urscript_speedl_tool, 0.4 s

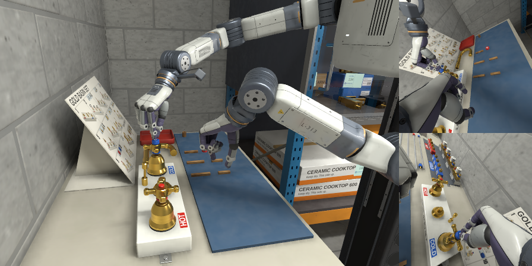R -121 257 676, -4 100 -6, -55 -7 -83, 0, tips 15 40 125, 17 51 126, 7 43 71, -10 40 63, -21 39 57. L 60 289 591, 0 100 0, 67 0 -74, 22, tips 15 -21 125, 15 -73 125, 6 -43 74, -10 -40 66, -21 -39 60. Base. Camera 416, 1 35 94, 100 -2 0

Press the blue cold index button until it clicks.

speedl(in_tool([0.000, -0.002, 0.023, 0.00, 0.00, 0.00]), a=5) # right
rq_move(255) # right
set_thumb([0.002, -0.003, -0.001]) # right
set_index([0.000, 0.000, 0.000]) # right
set_middle([0.000, 0.003, -0.005]) # right
set_ring([0.000, 0.003, -0.003]) # right
set_little([-0.002, 0.003, -0.005]) # right
speedl(in_tool([0.000, 0.000, 0.000, 0.00, 0.00, 0.00]), a=5) # left
rq_move(197) # left
set_thumb([0.000, 0.000, 0.000]) # left
set_index([0.000, 0.000, 0.000]) # left
set_middle([0.000, 0.000, 0.000]) # left
set_ring([0.000, 0.000, 0.000]) # left
set_little([0.000, 0.000, 0.000]) # left
set_base([0.000, 0.000, 0.000])
